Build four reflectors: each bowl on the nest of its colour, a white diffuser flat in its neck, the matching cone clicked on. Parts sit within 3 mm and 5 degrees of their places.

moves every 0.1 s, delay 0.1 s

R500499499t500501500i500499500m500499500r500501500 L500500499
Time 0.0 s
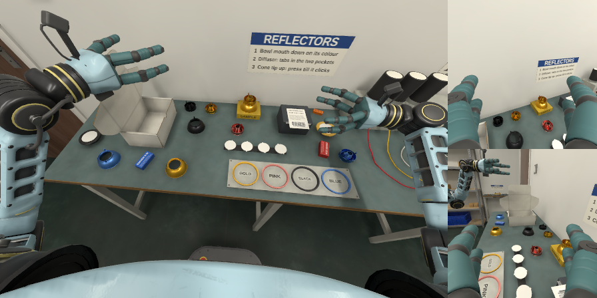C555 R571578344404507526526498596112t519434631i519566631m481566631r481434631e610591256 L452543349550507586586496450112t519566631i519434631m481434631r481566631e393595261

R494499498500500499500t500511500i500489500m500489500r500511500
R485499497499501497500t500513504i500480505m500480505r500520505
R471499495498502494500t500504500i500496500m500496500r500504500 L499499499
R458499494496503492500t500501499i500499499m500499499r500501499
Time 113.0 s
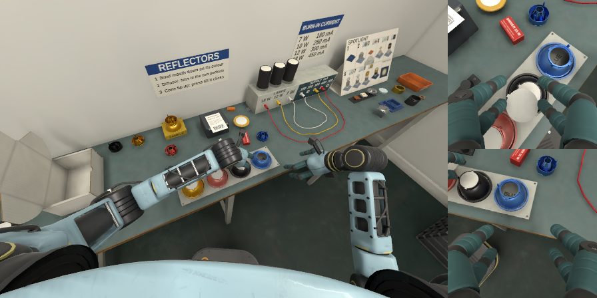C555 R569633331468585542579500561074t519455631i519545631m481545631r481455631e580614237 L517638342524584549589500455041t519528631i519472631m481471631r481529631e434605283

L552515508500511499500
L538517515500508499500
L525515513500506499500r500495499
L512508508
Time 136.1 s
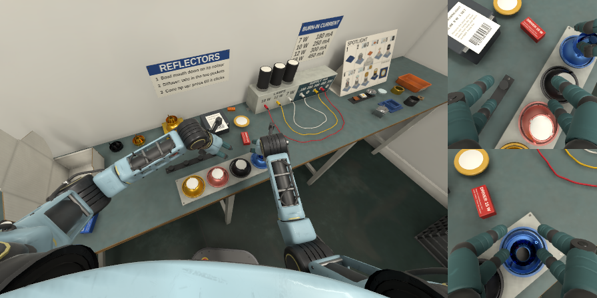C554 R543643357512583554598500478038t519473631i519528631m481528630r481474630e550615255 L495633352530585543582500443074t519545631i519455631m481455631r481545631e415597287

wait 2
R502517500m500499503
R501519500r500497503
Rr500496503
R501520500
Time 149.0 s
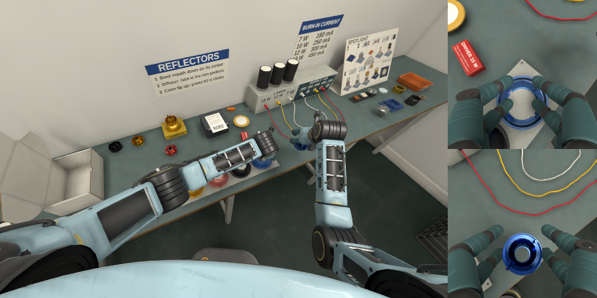C555 R583637364512584553598500478049t519468631i519533631m481533631r481466631e567612262 L543646356523585548590500457023t519520631i519480631m481479632r481521631e465593291

L499502500500497500500
L499502500500497499500r500495499
L499502500500497499500
Rm500475494r500525494 L499502499500497499500
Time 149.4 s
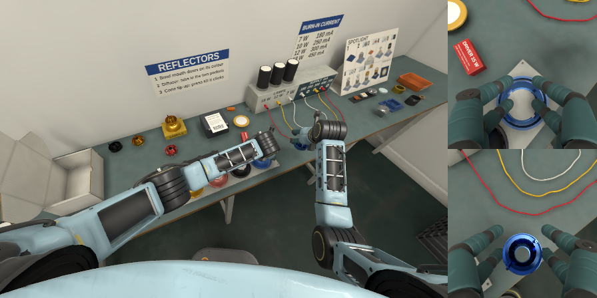C555 R583637364512584553598500478049t519468631i519533631m481533631r481466631e567612262 L543647356521585549591501459023t519520631i519480631m481480631r481521631e466593291

hold
hold
Rm500475493
Lr500497499
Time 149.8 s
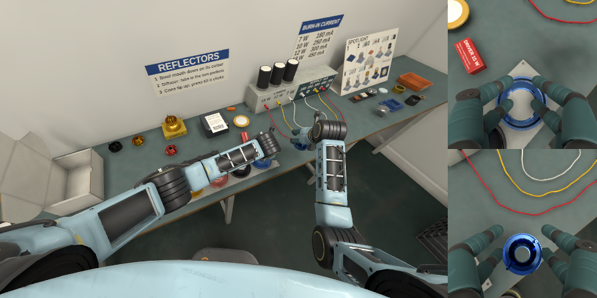C555 R583637364512584553598500478049t519468631i519533631m481533631r481467631e567612262 L544647356520585549592500462023t519520631i519480631m481480631r481519631e466593290

Rr500525493
Rr500526493
hold
Rm500474493 L498501500
L497498499
L496496499
Lr500498499
Rr500527493 L497497499r500501500
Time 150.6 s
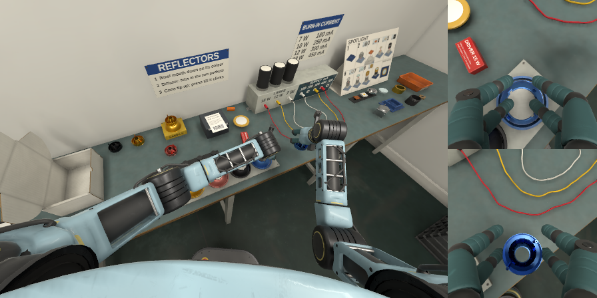C555 R583637364512584553598500478049t519468631i519533631m481533631r481467631e566612261 L543646356520585549592500462023t519520631i519480631m481480631r481517630e465593290

Lr500503501
hold
Lt500498500i500502500m500502500r500500501
L499499499t500497499i500504499m500504499r500497499
Lt500496499i500506498m500506498r500494498
Rm500473493 Lt500498499i500503499m500503499r500497499
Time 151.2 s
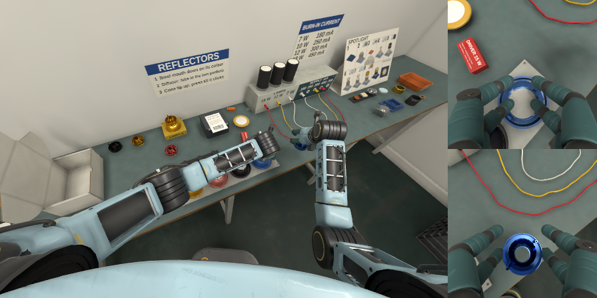C555 R583637364512584553598500478049t519468631i519533631m481533631r481467631e567612261 L543646356520585549592500462019t519518631i519483631m481482631r481518631e465593290

Rr500528492 Lt500497499i500504499m500504499r500496499
Rm500473492 Lt500499500i500501500m500501500r500499500
Lt500498500i500502500m500503500r500498500
Lt500502501i500498501m500498501r500502501
Lt500499500i500503500m500503500r500497500
L499501499t500501501i500499501m500499501r500501501
Rr500529492 L499503499t500497499i500503499m500504499r500497499
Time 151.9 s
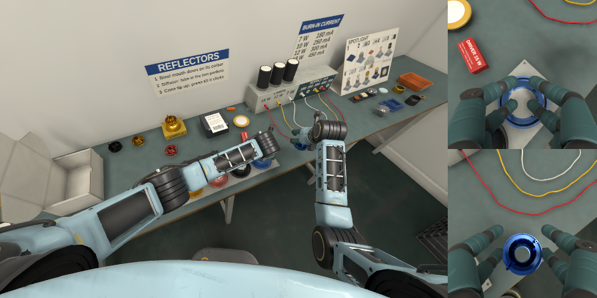C555 R583637364512584553598500478049t519468631i519533631m481533631r481467631e567612261 L543646356520585549592500462012t519515631i519487630m481487631r481514630e465593290

L499504499t500500501i500498501m500498501r500502501
hold
Rm500472492 Lr500502501
L499501499
L500501500m500497501
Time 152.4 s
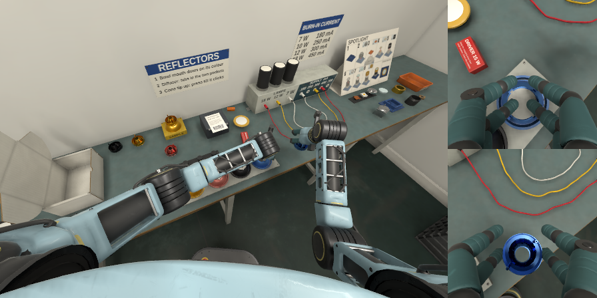C555 R583637364512584553598500478049t519468631i519533631m481533631r481467631e567612262 L543647356521585549592500462014t519515632i519485631m481487631r481514631e465594290

Lr500502501
Rr500530491 L500501500m500496501
L500501500
Lr500503501
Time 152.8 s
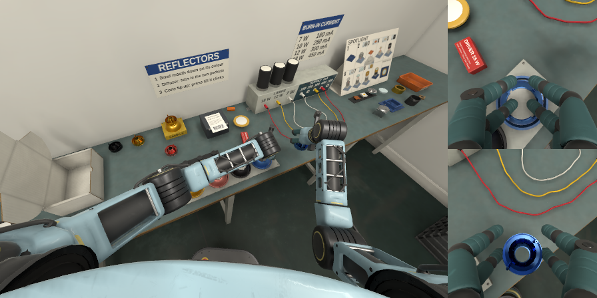C555 R583637364512584553598500478049t519468631i519533631m481533631r481467631e567612262 L543647356520585549592500462014t519515632i519485631m481486631r481514631e466593290

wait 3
Rm500471492
Rr500531491
hold
L496494499
L493486497
R493497497500501500500 L480479490500497500500m500500501r500501500e476508504
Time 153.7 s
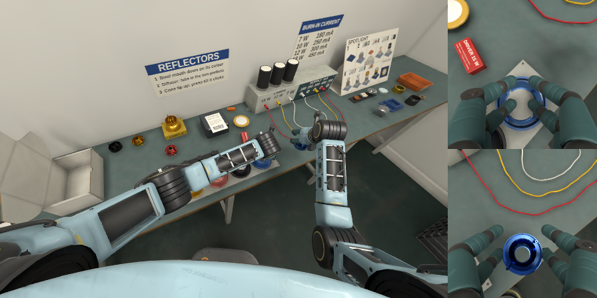C555 R583637364512584553598500478049t519468631i519533631m481533631r481467631e567612262 L543646356520585549592500462014t519515632i519485631m481484631r481516631e465593290

R484495493500502500500m500471491 L465477481501493500500t500503500i500497500m500498500r500502500e463515501
R470493488500503500500 L450479473501489500500t500515500i500485500m500487500r500514500e453520496
R458492484500504500500r500531490 L443482470501488500500t500526500i500473500m500475500r500525500e450521491
R449493482500505500500 L439485471500488500500t500525499i500473499m500474499r500525499e450518488
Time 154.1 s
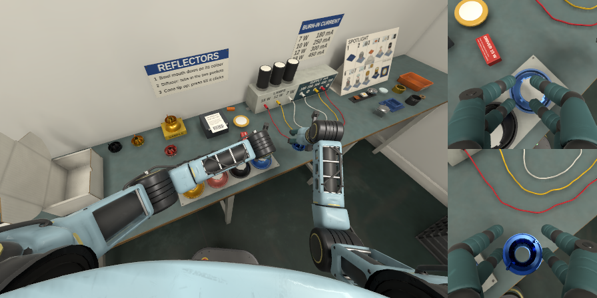C555 R579636362513584553597500476049t519468631i519533631m481533631r481467631e564613260 L534639351518584551595500467022t519520632i519482631m481480632r481520632e454598290

R444496480500506500500m500470491r500532490 L437488474500489501500i500482499m500482499r500518499e450515487
R441501479500507500500 L435491479500489501500e450511485
R441505478500507500500 L433493483500489501500i500496500e450507484
R444509479500506500500 L432495487500487501500e451503482
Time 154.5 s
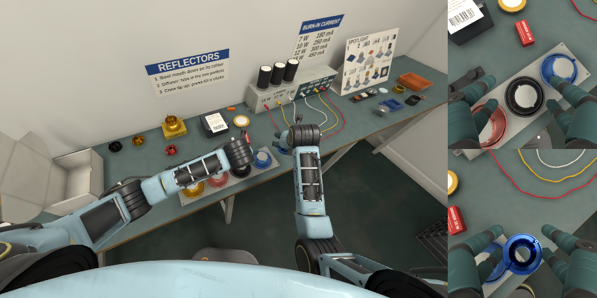C555 R561634356517584552595500470049t519468631i519533631m481533631r481467631e555615255 L513634342511584553598500480071t519544631i519457631m481457631r481543631e437603286

R450511481500506500500e483500488 L432496489501486501500e452500481
R461511485e496501494 L432497491501485501500e454497480
R473509490499503501500e502501498 L432498493501485501500e454494479
R485506494 L432498495501485501500e454490478
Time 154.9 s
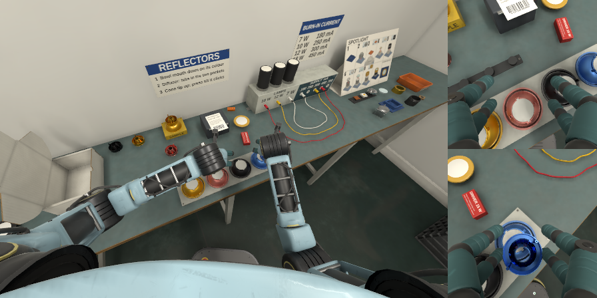C555 R543638349521584551593500462049t519468631i519533631m481533631r481467631e549616250 L487633338502583556600500497074t519545631i519455631m481455631r481545631e416604277

L432499497501486501500e457490474
R498501498500500500500m500469491 L431499498501486501500e462492469
L431500499500486501500e469495463
Rr500533490 L432499500501486501500e474495463
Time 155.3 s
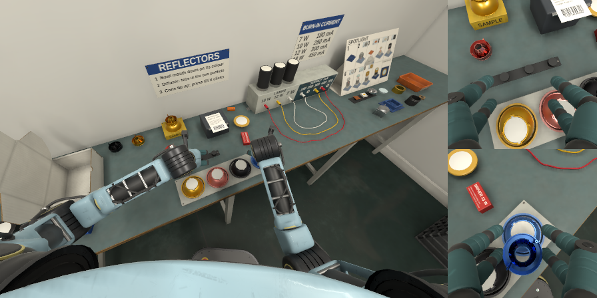C555 R540639348521584550592500461049t519468631i519533631m481533631r481467631e548615250 L464632337493583556599500513074t519545631i519455631m481455631r481545631e402600267

L432500502501485501500e479495464
L432500505501485502500e485497466
L432500507501485502500e487495471
L432500510501486502500e484489478
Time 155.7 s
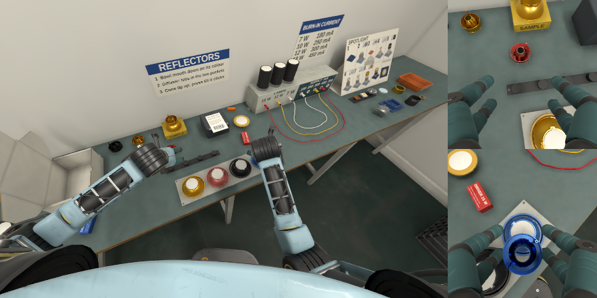C555 R540639348521584550592500462049t519468631i519533631m481533631r481467631e549616250 L443632338485582555596500527074t519545631i519455631m481455631r481545631e396599258

Rm500469490 L433500512501488501500e480483485
L433499516501489501500e482482491
L435499519501489501500e485484496
Rm500468490r500533489 L439498522501489501500
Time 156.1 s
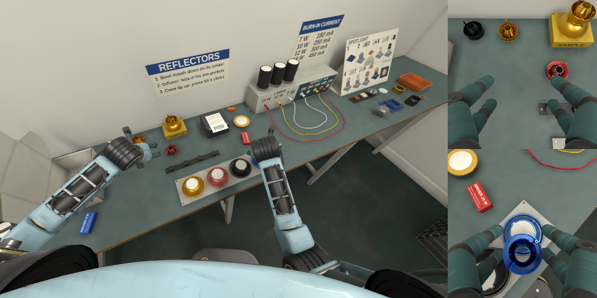C555 R540639348521584550592500462049t519468631i519533631m481533631r481467631e549615250 L417632344475582552591500543074t519545631i519455631m481455631r481545631e389593251

L445499523501489501500
L456499521501491501500
L469499516501493501500
Rr500534489 L482499509
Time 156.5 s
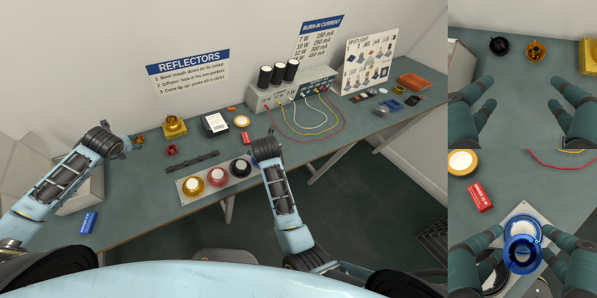C555 R540639348521584550592500462049t519468631i519533631m481533631r481467631e549616250 L399632351469581549585500553074t519545631i519455631m481455631r481545631e388592253

hold
hold
hold
hold
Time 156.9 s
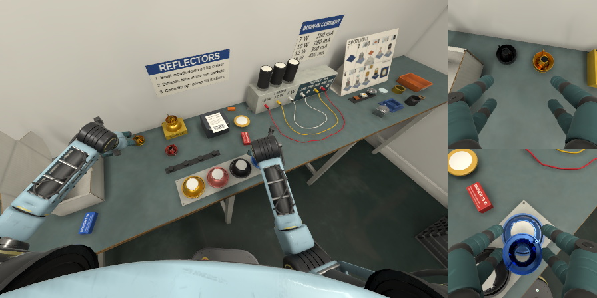C555 R540639348521584550592500462049t519468631i519533631m481533631r481467631e549616250 L395632353467581549584500555074t519545631i519455631m481455631r481545631e388592254

hold
L502499499
R502500499m500467489 L503499498
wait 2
L501499499
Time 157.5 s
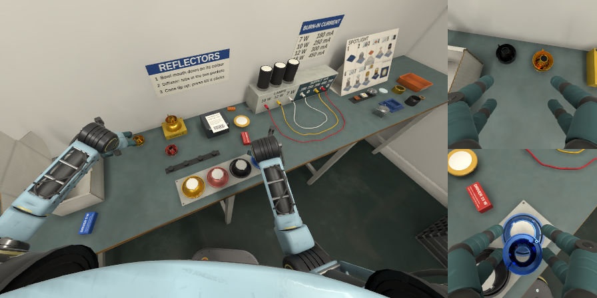C555 R541639348521584550592500462049t519468631i519533631m481533631r481467631e549616250 L396632353467581549584501555074t519545631i519455631m481455631r481545631e389592254

R501499499
Rr500535489
R502499500
R504500502
R507502506m500466489
R510503510
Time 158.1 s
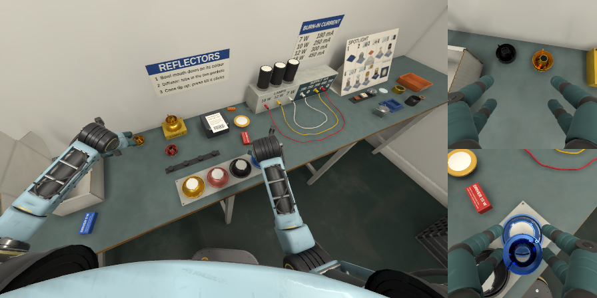C555 R541640349521584550592500462049t519468631i519533631m481533631r481467631e549615251 L396632353467581549584500555074t519545631i519455631m481455631r481545631e389592254

R512505511
R511508509
R507510506
R504511503
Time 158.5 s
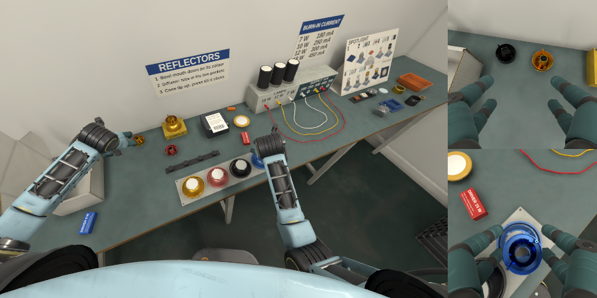C555 R544642352521584550592500462049t519468631i519533631m481533631r481467631e550615253 L396632353467581549584501555074t519545631i519455631m481455631r481545631e389592254

R501509502r500535488
R499506504
R498503506m500466488
R497502507
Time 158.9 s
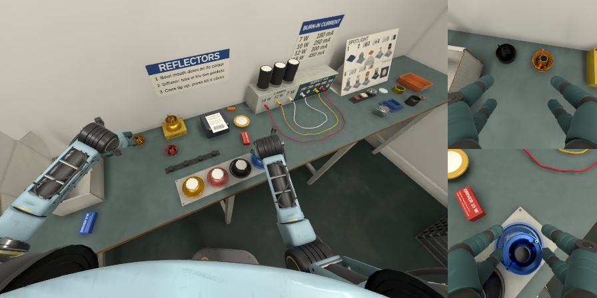C555 R544645354521584550592499461049t519468631i519533631m481533631r481467631e550615254 L396632353467581549584501555074t519545631i519455631m481455631r481545631e389592254

R498501505t500491500i500508500m500473492r500528492
R499501503m500474493r500526493
Rm500476493r500525493
Ri500504500m500477494r500524494
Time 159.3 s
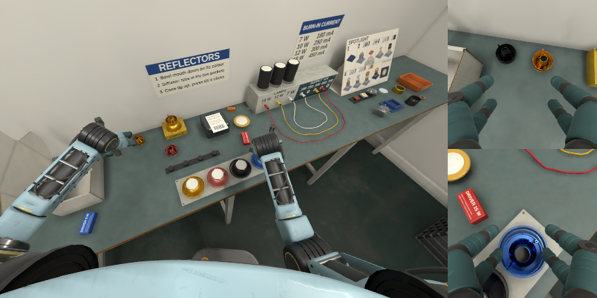C555 R544645356521584550592499461062t519460631i519538631m481533631r481467631e550614255 L396632353467581549584501555074t519545631i519455631m481455631r481545631e389592254

Rm500478494r500522494
Rm500479495r500521495
Rm500481495r500519495
Rm500482496r500518496
Rm500483496r500517496
Rm500484497r500515497
Rm500486497r500514497
Rm500487498r500512498
Rm500488498r500511498
Rm500490498r500510498
Rm500491499r500508499
Rm500492499r500507499
Rm500494499r500506499
Rm500495499r500505499
Rm500496500r500503500
Rm500497500r500502500
Rm500498500r500501500
Rm500499500r500501500
Rm500501500r500499500
Rm500502500r500498500
Rm500503500r500497500
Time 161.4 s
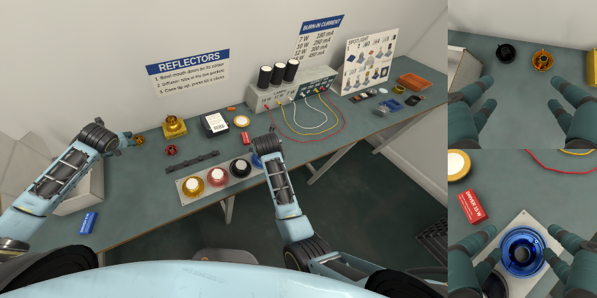C555 R544645356521584550592500462066t519459631i519541631m481536631r481464631e550614255 L396632353467581549584501555074t519545631i519455631m481455631r481545631e389592254

Rm500504500r500496500
Rm500504500r500496500
hold
Rm500502500
hold
R501498499
R501495499
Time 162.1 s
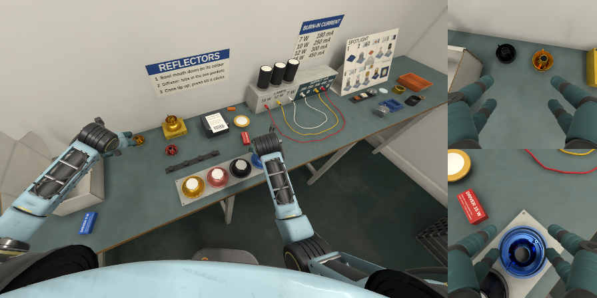C555 R544645356521584550592500462066t519459631i519541631m481540631r481460631e550614255 L396632353467581549584501555074t519545631i519455631m481455631r481545631e389592254

R501491499t500501500i500498500m500498500r500502500
R501488499t500514498i500478497m500479497r500521497
R501489499t500505500i500496500m500496500r500504500
R501492499
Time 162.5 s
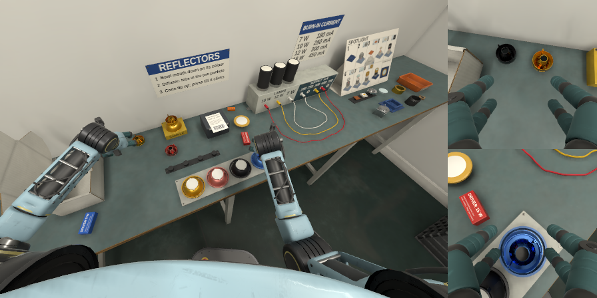C555 R544642356521584550592500462050t519466631i519532630m481531630r481468630e549614256 L396632353467581549584501555074t519545631i519455631m481455631r481545631e389592254

Rm500507501
Rt500498500
Rt500505500i500495500m500495500r500505500
Rt500505500i500495500m500495500r500505500
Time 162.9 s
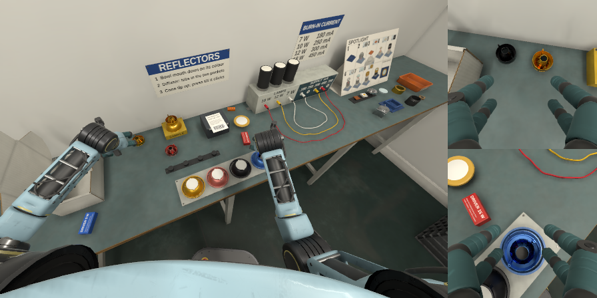C555 R544641356521584550592500462054t519465631i519535631m481535631r481465631e549614256 L396632353467581549584501555074t519545631i519455631m481455631r481545631e389592254

Rt500505500m500495500r500505500
Rt500505500i500495500m500495500r500505500
Rt500507499i500490499m500490499r500510499
Rt500501500i500499500m500499500r500501500
R501501499t500501500i500499500m500499500r500500501
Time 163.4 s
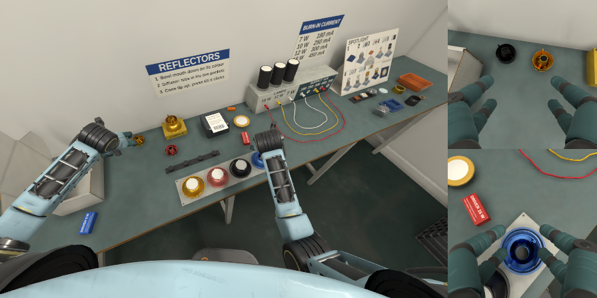C555 R544641356521584550592500462037t519473631i519527631m481526631r481474631e549614256 L396632353467581549584501555074t519545631i519455631m481455631r481545631e389592254

R501505499t500499500m500502500r500498500
R501509499r500499500
R501512499
R501512500
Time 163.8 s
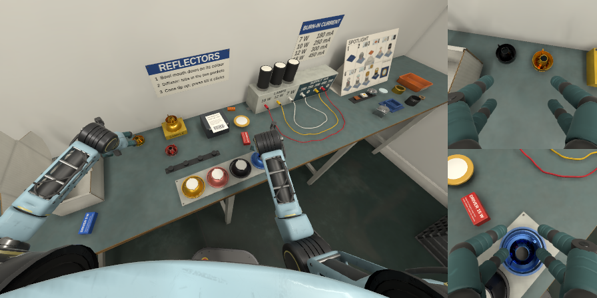C555 R544643356521584550592500462039t519473631i519528631m481527631r481473631e549614256 L396632353467581549584501555074t519545631i519455631m481455631r481545631e389592254

R501514500
R501515500m500500501
Re504502499
R502513500r500498502
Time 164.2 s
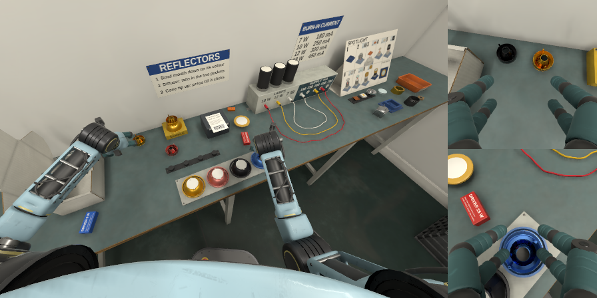C554 R544644357521584551592500462039t519473631i519528631m481528630r481474630e550614257 L396632353467581549584500555074t519545631i519455631m481455631r481545631e389592255

R502509499r500497502
R502504499m500500502
R501500499m500500502r500497502
R501495499m500500502r500497502
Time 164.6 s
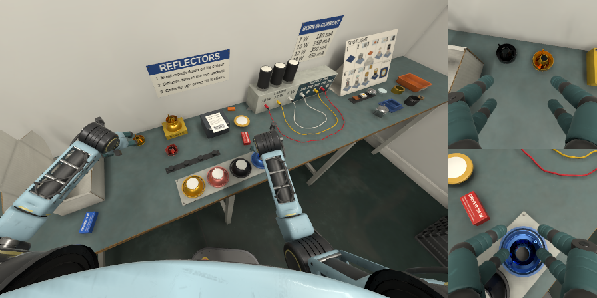C554 R544643357521584550592500462039t519473631i519528631m481528631r481473630e550614257 L396632353467581549584500555074t519545631i519455631m481455631r481545631e389592255

R501489499
R501486499
Rm500500499r500500499
R500494498r500501499
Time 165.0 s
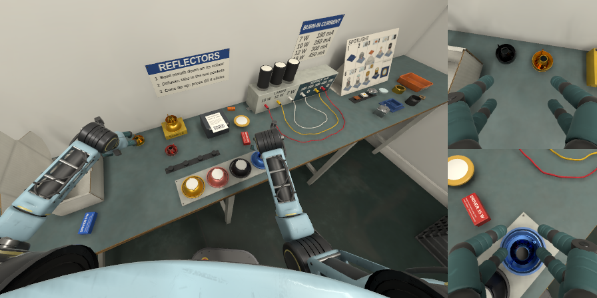C555 R544640356521584550592500462039t519473631i519528631m481528632r481470632e549614256 L396632353467581549584501555074t519545631i519455631m481455631r481545631e389592254

hold
hold
Rr500501500
R502498499 L499500500t500498500i500502500m500501500r500498500
R502491500 L493502504500499500500t500496500i500506500m500506500r500494500
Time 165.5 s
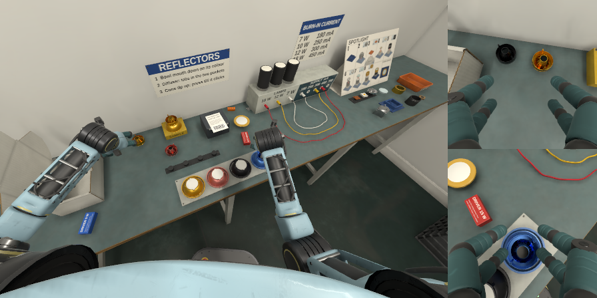C555 R544639356521584550592500462039t519473631i519528631m481528631r481472631e549614257 L396632353467581549584501555073t519544631i519455631m481455631r481545631e389592254

R505485504 L485506510501497500500t500499500i500501500m500501500r500499500e502500508
R511484511500496500500 L475511518501495500500t500499500i500501500m500501500r500499500e505501514
R519487519500491500500t500491500i500509500m500509500r500492500 L467515525502493501500e508503519
R525491524500486500500t500479500i500521500m500520500r500480500 L460518529501492501500
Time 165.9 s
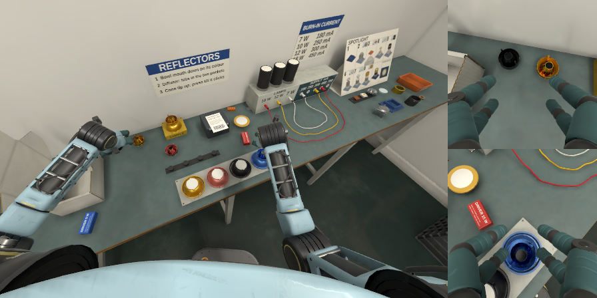C555 R547635359519584550594499465042t519471631i519529631m481529631r481471631e551613260 L388636358465581548581500559069t519542631i519458631m481458631r481542631e390592258

R528494528500483501500t500469500i500531500m500531500r500469500 L458519531502492501500
R529495528500483501500t500473501i500531500m500531500r500468500 L460518529502493501500
R527497525500485501500t500481499m500522499r500478499 L465516525502493501500
R521497519500488500500t500491499 L473511518
